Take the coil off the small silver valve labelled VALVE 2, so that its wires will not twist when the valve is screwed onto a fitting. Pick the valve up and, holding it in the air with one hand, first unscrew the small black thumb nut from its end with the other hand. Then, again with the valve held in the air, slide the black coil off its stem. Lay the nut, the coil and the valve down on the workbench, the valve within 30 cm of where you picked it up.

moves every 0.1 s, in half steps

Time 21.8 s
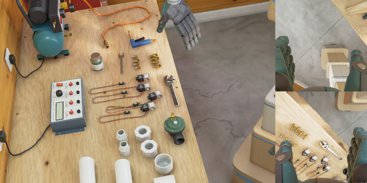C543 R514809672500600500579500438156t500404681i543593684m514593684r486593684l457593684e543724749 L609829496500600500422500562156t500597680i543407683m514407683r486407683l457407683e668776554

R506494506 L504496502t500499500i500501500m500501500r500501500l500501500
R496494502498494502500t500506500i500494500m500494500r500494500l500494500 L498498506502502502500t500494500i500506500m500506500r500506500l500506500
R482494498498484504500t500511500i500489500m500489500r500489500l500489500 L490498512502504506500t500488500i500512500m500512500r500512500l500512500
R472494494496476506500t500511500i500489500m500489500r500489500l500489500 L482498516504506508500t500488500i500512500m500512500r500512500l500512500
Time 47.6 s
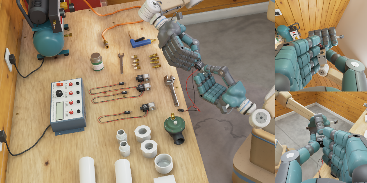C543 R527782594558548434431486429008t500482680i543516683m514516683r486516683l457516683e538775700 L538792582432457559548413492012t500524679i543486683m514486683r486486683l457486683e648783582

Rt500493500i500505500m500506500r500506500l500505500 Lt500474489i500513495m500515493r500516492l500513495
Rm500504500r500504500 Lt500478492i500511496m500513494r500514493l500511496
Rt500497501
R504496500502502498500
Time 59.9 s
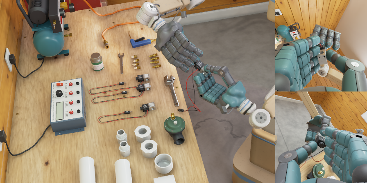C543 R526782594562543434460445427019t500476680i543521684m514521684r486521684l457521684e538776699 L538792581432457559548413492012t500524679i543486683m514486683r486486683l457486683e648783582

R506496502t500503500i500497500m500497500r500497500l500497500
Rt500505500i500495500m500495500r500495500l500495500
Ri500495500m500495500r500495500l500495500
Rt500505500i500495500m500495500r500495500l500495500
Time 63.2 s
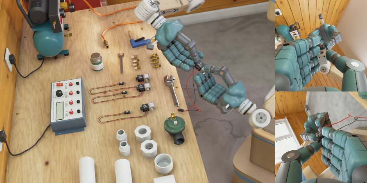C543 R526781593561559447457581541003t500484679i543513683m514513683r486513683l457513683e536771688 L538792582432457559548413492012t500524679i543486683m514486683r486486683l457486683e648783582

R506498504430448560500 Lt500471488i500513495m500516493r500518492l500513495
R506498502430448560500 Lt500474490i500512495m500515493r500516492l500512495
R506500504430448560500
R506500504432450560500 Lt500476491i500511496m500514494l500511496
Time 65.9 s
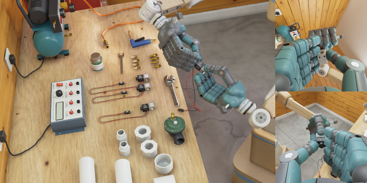C543 R527782594558548434431486429014t500479679i543519683m514519683r486519683l457519683e538775700 L538791582432457559548413492012t500525680i543486683m514487683r486486683l457486683e648783582

hold
hold
hold
R506496500
R508498498
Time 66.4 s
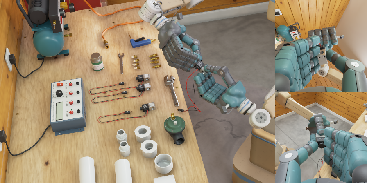C543 R527782594558548434431486429015t500478680i543519683m514519683r486519683l457519683e538775700 L538792581432457559548413492012t500525680i543486683m514487683r486486683l457486683e648783582

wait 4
Ri500496500m500496500r500496500l500496500
hold
Ri500496500m500496500r500496500l500496500
Rt500501500i500501500m500501500r500501500l500501500 Lt500475490i500511496l500511496
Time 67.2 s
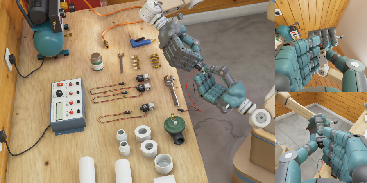C543 R527782593558548434431486429012t500477680i543515683m514515683r486515683l457515683e538775700 L538792581432457559548413492012t500525680i543486683m514487683r486486683l457487683e648783582

Rt500504499i500501500m500501500r500501500l500501500 Lt500471488i500513495m500515493r500517492l500513495
Lt500468485i500514494m500517492r500518491l500514494
Rt500505499i500499500m500499500r500499500l500499500 Lt500473488i500512495m500514493r500516492l500512495
Rt500504499 Lt500477491i500510496m500512494r500514493l500510496
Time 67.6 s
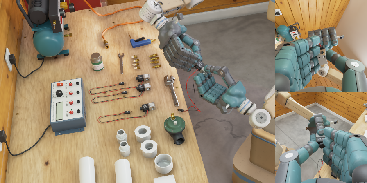C543 R527782593558548434431486429011t500480680i543517683m514517683r486517683l457517683e538775700 L538792581432457559548413492012t500524679i543486683m514486683r486486683l457486683e648783582

Rm500498499r500498499 Lt500478492
Lt500476491i500511496m500513494r500515493l500511496
Ri500498499m500498499r500498499l500498499 Lt500472488i500513495m500515493r500517492l500513495
Lt500468486i500515494m500517493r500519491l500515494
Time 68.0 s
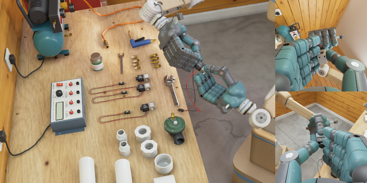C543 R527782593558548434431486429010t500480680i543516683m514516683r486516683l457516683e538775700 L538792581432457559548413492012t500524679i543486683m514486683r486486683l457486683e648783582

R504496502i500499500l500499500 Lt500473489i500512495m500515494r500517492l500512495
R502494502 Lt500478492i500510496m500512495r500515493l500510496
R500494504
R500492504
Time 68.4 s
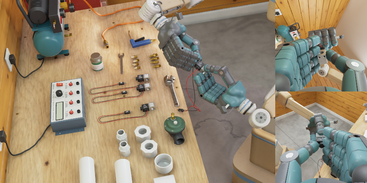C543 R527782594558548434431486429009t500481680i543515683m514515683r486515683l457515683e538775700 L538791582432457559548413492012t500525680i543486683m514486683r486486683l457486683e648783582

R498492506t500501500
R498490506
R496490508t500501500
R496490508t500502499
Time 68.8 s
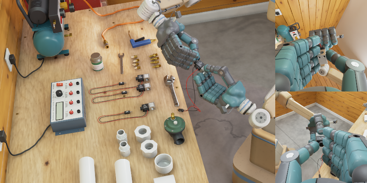C543 R525781595558548434431486429008t500482680i543515683m514515683r486515683l457515683e537774701 L538791582432457559548413492012t500525680i543486683m514486683r486486683l457486683e648783582

R498492506t500501501i500499501m500499501r500499501l500499501
R500494504t500499500i500501500m500501500r500501500l500501500
Rt500502500i500499500m500499500r500499500l500499500
R504496500t500499500i500501500m500501500r500501500l500501500
Rt500502500i500499500m500499500r500499500l500499500
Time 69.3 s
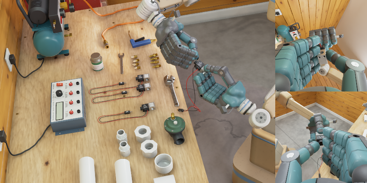C543 R525780596558548434431486429007t500482680i543515683m514515683r486515683l457515683e537773701 L538792582432457559548413492012t500525680i543486683m514486683r486486683l457486683e648783582

Rt500504499i500498500m500498500r500498500l500498500
R498492506506504496500t500506498i500497499m500497499r500497499l500497499
R492486512514510488500t500501501i500499501m500499501r500499501l500499501
R484488522522516486500t500499500i500501500m500501500r500501500l500501500
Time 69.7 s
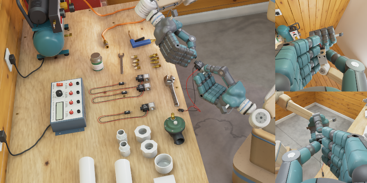C543 R523779597558549435427496432002t500485679i543513683m514513683r486513683l457513683e536772702 L538792581432457559548413492012t500525680i543486683m514486683r486486683l457486683e648783582

R482498526524516488500t500502500i500499500m500499500r500499500l500499500
R490500516514508494500t500499501i500500501m500500501r500500501l500500501
Ri500500501m500500501r500500501l500500501
hold
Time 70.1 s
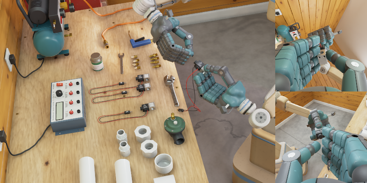C543 R520780600556553436423505436003t500485680i543513684m514513684r486513684l457513684e535769703 L538792582432457559548413492012t500525680i543486683m514486683r486486683l457486683e648783582

R506494498504502496500t500496501i500503500m500503500r500503500l500503500
R510488494516514482500t500492500i500507499m500507499r500507499l500507499
R514484488530526468500t500492500
R514488488546538456500i500505500m500505500r500505500l500505500
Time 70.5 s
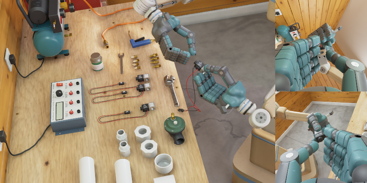C543 R522778598557553437418528450015t500479680i543519683m514519683r486519683l457519683e535770701 L538792582432457559548413492012t500525680i543486683m514486683r486486683l457486683e648783582

R512496490558544448500
R512498492564548444500
R510500492564548444500
R508498492564548444500
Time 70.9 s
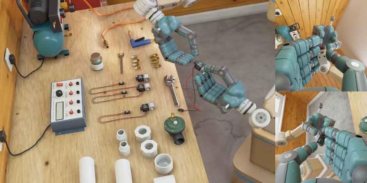C543 R523779596559558443432573504018t500477680i543520684m514520684r486520684l457520684e534770695 L538792581432457559548413492012t500525680i543486683m514486683r486486683l457486683e648783582

R508500494564548444500
R508498494564548446500
R508500494564548446500
R508500494564548444500
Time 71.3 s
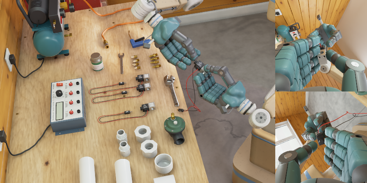C543 R524779595564558449477577560018t500476680i543520684m514520684r486520684l457520684e534769688 L538792581432457559548413492012t500525680i543486683m514486683r486486683l457486683e648783582

R506502494564548444500
R506502494564546446500
R506502496564546446500
R506500498558544450500
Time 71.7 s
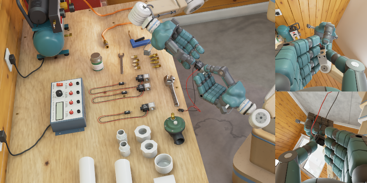C543 R525780593570553453530538588018t500476680i543520684m514520684r486520684l457520684e535769682 L538792581432457559548413492012t500525680i543486683m514486683r486486683l457486683e648783582

R508500498548536460500
R510502496528520478500
R510502494
R510500496
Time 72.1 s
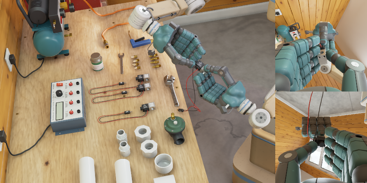C543 R526782592572551453545517588018t500476680i543520684m514520684r486520684l457520684e535770681 L538792582432457559548413492012t500525680i543486683m514486683r486486683l457486683e648784582

hold
hold
R504498502500500500500i500499500m500499500r500499500l500499500
Ri500495500m500495500r500495500l500495500
hold
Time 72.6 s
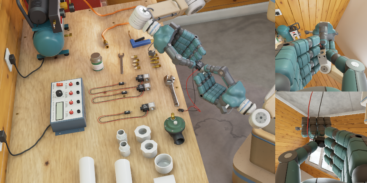C543 R526782592572551453545517588017t500476680i543519684m514519684r486519684l457519684e536770681 L538792582432457559548413492012t500525680i543486683m514486683r486486683l457486683e648783582

Ri500495500m500495500r500495500l500495500
Rt500502500i500500499m500500499r500500499l500500499
Rt500505498i500500499m500500499r500500499l500500499
hold
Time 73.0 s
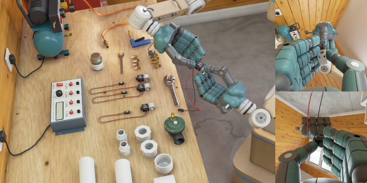C543 R526782592572551453545517588013t500477680i543516683m514516683r486516683l457516683e536770681 L538792581432457559548413492012t500525680i543486683m514486683r486486683l457486683e648783582

R504496500510508490500t500505499i500499500m500499500r500499500l500499500
R504496500528522476500
R504498502546534462500
R504500504560544450500i500499500m500499500r500499500l500499500
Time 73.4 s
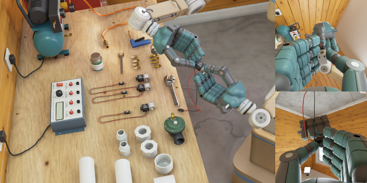C543 R526782592573549452559491581009t500481679i543516683m514516683r486516683l457516683e536771681 L538792581432457559548413492012t500525680i543486683m514486683r486486683l457486683e648783582

R504500504566550442500i500499500m500499500r500499500l500499500
R504500504568552440500t500502500i500498500m500498500r500498500l500498500
R506498504568550440500t500503499 Lt500475490i500511496l500511496
R508498504568550440500t500504498 Lt500471487i500513495m500514494r500517492l500513495
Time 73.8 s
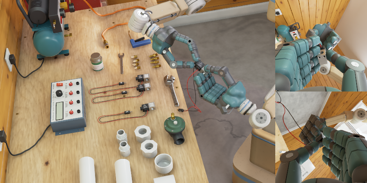C543 R526782593574541447564431535007t500482679i543514683m514514683r486514683l457514683e537773685 L538792581432457559548413492012t500525680i543486683m514486683r486486683l457486683e649784582

R508498502564548444500t500505498i500498499m500498499r500498499l500498499 Lt500468485i500514494m500516493r500518491l500514494
R508496502558544448500i500498499m500498499r500498499l500498499 Lt500466484i500515494r500519491l500515494
R506496500530524474500t500505499i500497499m500497499r500497499l500497499 Lm500517492
R504496500490494508500
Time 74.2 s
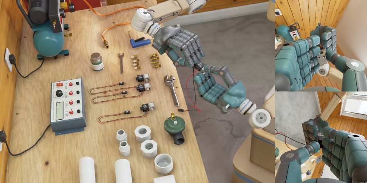C543 R526783593571539441540409487005t500483678i543513683m514513683r486513683l457513683e538775690 L538792581432457559548413492012t500524679i543486683m514487683r486486683l457487683e648783582

R504496498458468536500t500506498
R504496496440454552500i500497499m500497499r500497499l500497499
R504494496434450558500t500507498
R506494498432448562500
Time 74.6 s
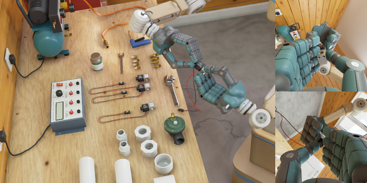C543 R526782592574541446563431535006t500483679i543515683m514515683r486515683l457515683e537773684 L538792581432457559548413492012t500524679i543486683m514487683r486486683l457487683e648783582

R508494500430448562500
R508492500430448562500t500504499m500498500
R508494500432450562500
R508494500432448560500t500503499i500499500m500499500r500499500l500499500
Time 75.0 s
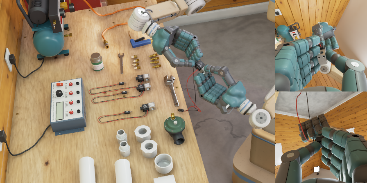C543 R526782592573548452559492580002t500484678i543512682m514512682r486512682l457512682e536771681 L538792581432457559548413492012t500524679i543486683m514487683r486486683l457487683e648783582

R508494500432448560500t500500501i500500501m500501500r500500501l500500501
R508494500432448560500
R508494502430448562500
R510494502430450560500
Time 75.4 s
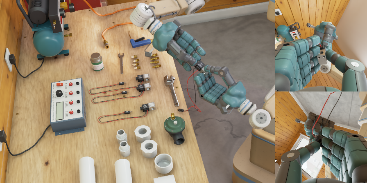C543 R526781592568556452514554583003t500484679i543513683m514513683r486513683l457513683e535770682 L538792581432457559548413492012t500524679i543486683m514486683r486486683l457486683e648783582

R510496504432450560500t500502500i500498500m500499500r500498500l500498500
R508496504432448560500
R508498502432448560500t500502499
R508498502430448560500t500503499m500499500
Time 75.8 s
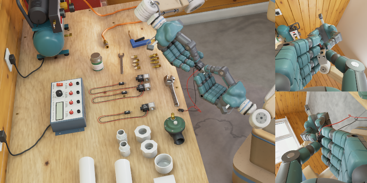C543 R527781593561559448457581541003t500484679i543512683m514512683r486512683l457512683e536772688 L538792581432457559548413492012t500524679i543486683m514486683r486486683l457486683e648783582

R508498504430448560500i500498499r500498499l500498499
R508498504430450560500
R506500504432450560500
R506500504432448560500
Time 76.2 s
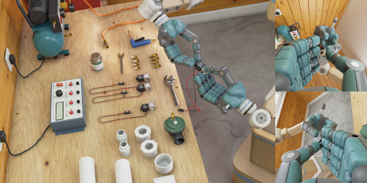C543 R527781593557556440421557479002t500484679i543512683m514512683r486512683l457512683e537773695 L538792581432457559548413492012t500524679i543486683m514486683r486486683l457486683e648783581

R506500502434450556500
R506502500440456552500
R506500500458470536500
R506498500482486516500
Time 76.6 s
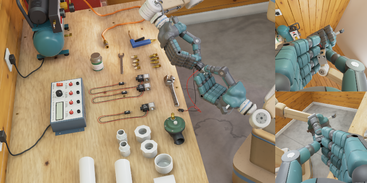C543 R527782594557551436422510439002t500484679i543512683m514512683r486512683l457512683e538775699 L538792581432457559548413492012t500524679i543486683m514486683r486486683l457486683e648783581

hold
hold
R506498500498500502500t500502500i500499500l500499500
Rt500501500r500499500
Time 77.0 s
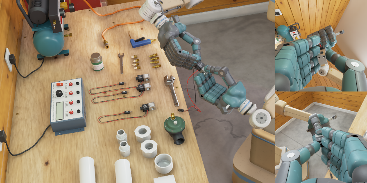C543 R527782594557550435422508437002t500484679i543512683m514512683r486512683l457512683e538775699 L538792581432457559548413492012t500524679i543486683m514486683r486486683l457486683e648783581

Rt500499500i500501500m500501500r500501500l500501500
Rt500498500i500502500m500502500r500502500l500502500
Rt500498500i500503500m500503500r500503500l500503500
Rt500497500i500503500m500503500r500503500l500503500
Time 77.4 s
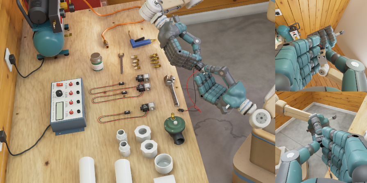C543 R527782594557550435422507437005t500483680i543514683m514514683r486514683l457514683e538775700 L538792581432457559548413492012t500524679i543486683m514486683r486486683l457486683e648783581

Rt500496500i500504500m500504500r500504500l500504500
Rm500504500r500504500
Rt500498500m500504500r500504500
Rt500500499
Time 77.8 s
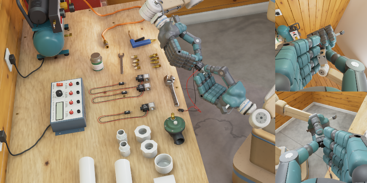C543 R527782594557550435422507437012t500480679i543518683m514518683r486518683l457518683e538775700 L538792581431457559548413492012t500524679i543486683m514486683r486486683l457486683e648783582

Rt500501500m500501500
R504496498
hold
hold
hold
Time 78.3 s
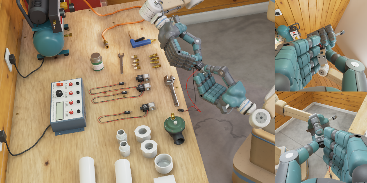C543 R527782593557550435422507437012t500480680i543518683m514518683r486518683l457518683e538775699 L538792581431457559548413492012t500524679i543486683m514486683r486486683l457486683e648783582

Rr500501500 Lt500470487i500514494m500516493r500518491l500514494
Rr500500501 Lt500474490i500512495m500514494r500516492l500512495
Rr500500501 Lt500478492i500510496m500512495r500515493l500510496
Rt500498500i500498500m500498500r500498500l500498500
R504496500498498502500t500498501i500495500m500495500r500495500l500495500
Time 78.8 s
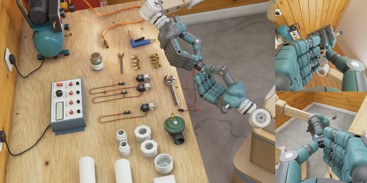C543 R527782593557550435423507437012t500480680i543517683m514517683r486517683l457517683e538775699 L538792581432457559548413492012t500524679i543486683m514486683r486486683l457486683e648783582

R504496500494496504500t500499500i500501500m500501500r500501500l500501500
R504498500492494506500t500503500i500501500m500501500r500501500l500501500
R504498500492494508500t500504499i500501500m500501500r500501500l500501500 Lt500475491i500511496m500513495l500511496
R504496500492494510500 Lt500476491
